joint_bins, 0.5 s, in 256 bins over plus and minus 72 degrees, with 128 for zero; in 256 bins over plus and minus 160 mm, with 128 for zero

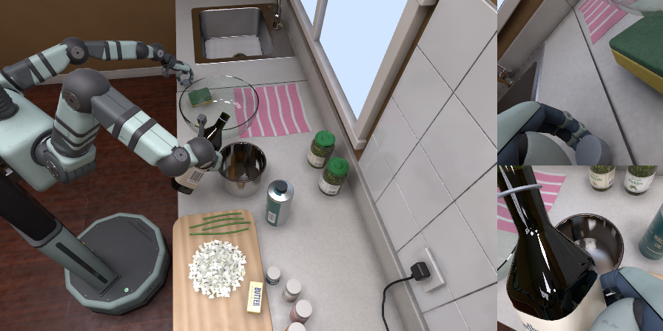R joints 163 20 -77 102 -67 -47 48, 325 -458 236, 11 80 -59, 51 -55 -66, 62, tips 12 6 105, 17 82 106, 3 80 106, -11 79 103. L joints 102 -10 24 39 12 -26 -26, 704 5 25, 0 0 -100, -91 42 0, 24, tips 12 -19 104, 20 -57 105, 5 -54 105, -8 -36 47. Torso joints 758. Camera -43 -899 965, 47 34 -81, 60 -80 1

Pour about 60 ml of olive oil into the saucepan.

123 129 122 132 133 127 125 151 128 128 128 128 128 128 128 128 128 128 128 128 123 127 127 123 127 128 128 26 129 128 128 128 128 128 128 128 128 128 128 128 128
